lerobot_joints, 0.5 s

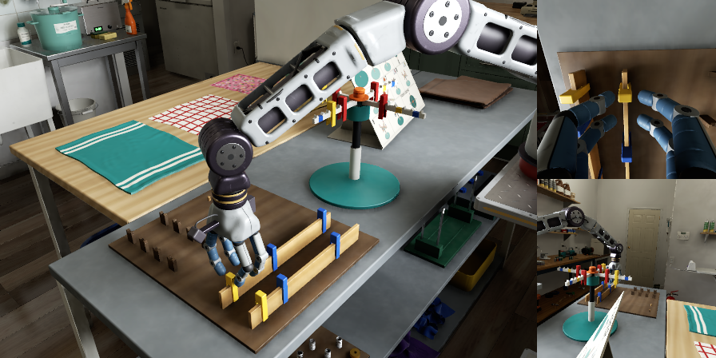R joints -60 62 60 0 58 60, 590 632 932, 0 -1 -100, 100 1 0, 29, tips 19 -22 147, 18 23 147, -18 22 147, -18 -22 147. Torso joints 511. Base. Camera 80 1076 1499, 60 -63 -49, -74 -67 -4
{"j1.pos": -60.0, "j2.pos": 62.3, "j3.pos": 60.5, "j4.pos": -0.2, "j5.pos": 57.6, "j6.pos": 59.8, "grip.pos": 23, "thumb_x.pos": 18.5, "thumb_y.pos": -22.0, "thumb_z.pos": 146.7, "index_x.pos": 18.4, "index_y.pos": 23.1, "index_z.pos": 147.0, "middle_x.pos": -18.4, "middle_y.pos": 22.3, "middle_z.pos": 147.0, "ring_x.pos": -18.4, "ring_y.pos": -22.0, "ring_z.pos": 147.0, "t1.pos": 511.4, "forward.pos": 0.0, "left.pos": 0.0, "turn_left.pos": 0.0}

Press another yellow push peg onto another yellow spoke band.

{"j1.pos": -60.0, "j2.pos": 62.7, "j3.pos": 60.5, "j4.pos": -0.2, "j5.pos": 57.2, "j6.pos": 60.3, "grip.pos": 0, "thumb_x.pos": 18.5, "thumb_y.pos": -13.7, "thumb_z.pos": 146.7, "index_x.pos": 18.4, "index_y.pos": 11.9, "index_z.pos": 147.1, "middle_x.pos": -18.4, "middle_y.pos": 11.1, "middle_z.pos": 147.0, "ring_x.pos": -18.4, "ring_y.pos": -10.7, "ring_z.pos": 147.0, "t1.pos": 511.4, "forward.pos": 0.0, "left.pos": -0.1, "turn_left.pos": 0.0}
